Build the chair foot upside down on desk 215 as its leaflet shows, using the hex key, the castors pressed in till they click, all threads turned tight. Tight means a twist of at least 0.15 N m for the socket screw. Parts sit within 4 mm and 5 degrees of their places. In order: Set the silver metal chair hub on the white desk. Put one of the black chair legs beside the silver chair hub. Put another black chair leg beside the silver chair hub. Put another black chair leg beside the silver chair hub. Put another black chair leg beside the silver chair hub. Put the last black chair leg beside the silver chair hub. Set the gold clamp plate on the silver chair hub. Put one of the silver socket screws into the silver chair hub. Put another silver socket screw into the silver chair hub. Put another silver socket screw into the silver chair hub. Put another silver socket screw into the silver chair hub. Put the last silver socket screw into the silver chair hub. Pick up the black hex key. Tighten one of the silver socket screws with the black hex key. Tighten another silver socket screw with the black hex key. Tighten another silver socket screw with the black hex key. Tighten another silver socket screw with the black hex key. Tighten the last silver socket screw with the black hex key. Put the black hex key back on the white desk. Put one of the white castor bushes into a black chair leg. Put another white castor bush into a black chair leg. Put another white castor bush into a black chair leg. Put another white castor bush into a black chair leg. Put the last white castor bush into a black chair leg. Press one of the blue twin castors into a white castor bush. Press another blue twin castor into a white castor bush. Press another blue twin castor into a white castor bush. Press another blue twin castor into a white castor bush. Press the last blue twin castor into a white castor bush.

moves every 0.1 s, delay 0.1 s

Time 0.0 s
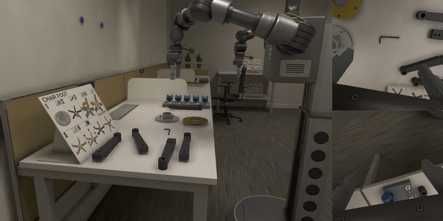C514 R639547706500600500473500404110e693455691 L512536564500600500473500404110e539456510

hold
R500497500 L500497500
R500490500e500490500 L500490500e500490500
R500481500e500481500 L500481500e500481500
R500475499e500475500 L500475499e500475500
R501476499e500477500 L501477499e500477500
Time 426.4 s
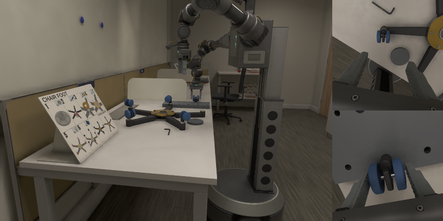C514 R563598740499600494401500516055e586491788 L522531579500600500477500597065e545442526

R500500500500500500460
R500500500500500500490
R500500500500500500490
R500500500500500500490
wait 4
R500485500
R499472498
R495469490500499500500
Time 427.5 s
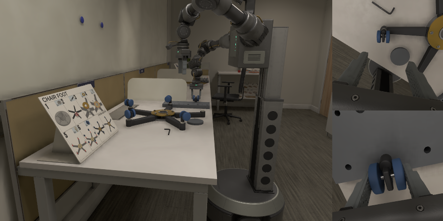C514 R563597740499600494401500516051e587490788 L522531579500600500477500597065e545442526

R490478478500498500500
R482487460501497500500
R477491445502495500500e438497460
R476493434502494500500e430498447
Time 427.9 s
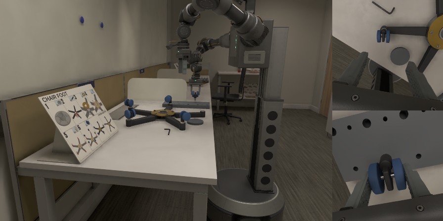C514 R560587733499600494401500515051e581486786 L522531579500600500477500597065e545442526

R480494432502494500500e435500440
R485495429501494500500e441501434
R491496430501494500500
R496496430501494500500
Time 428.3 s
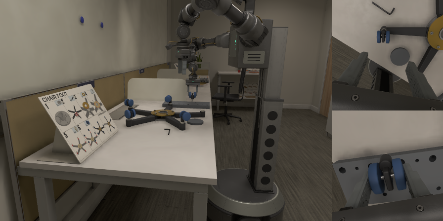C514 R552585708499600496400500507051e555486764 L522531578500600500477500597065e545442526

R501495430501494500500
R508496429501493500500
R513495430501493500500
R519496432501493500500e482501418
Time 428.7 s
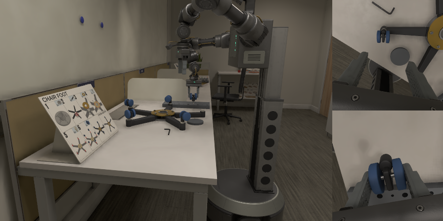C514 R552584681500600498400500499051e540487736 L522531579500600500477500597065e545442526

R523496435501494500500
R524496443501495500500
R522496455501496500500e500498440
R514498473e501494462
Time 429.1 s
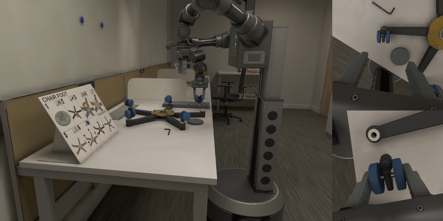C514 R559582657500600499400500491051e535488706 L522531578500600500477500597065e545442526

hold
hold
hold
hold
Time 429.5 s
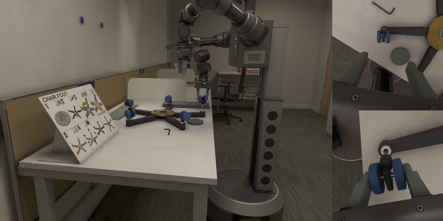C514 R563582650500600500401500489051e535486697 L522531578500600500477500597065e545442526

hold
R501507497
R501514495
R501516496
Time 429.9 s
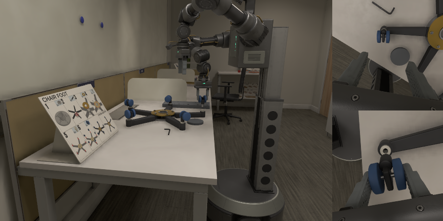C514 R563583650500600500401500489051e535487697 L522531578500600500477500597065e545442526

R500512499
R500509500
R501508500
hold
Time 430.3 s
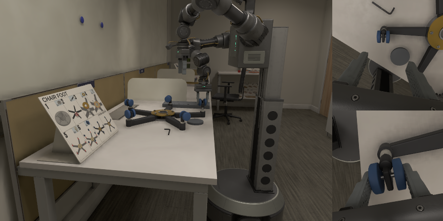C514 R563588649500600500401500489051e536492696 L522531579500600500477500597065e545442526

R500502500
hold
hold
R500505500
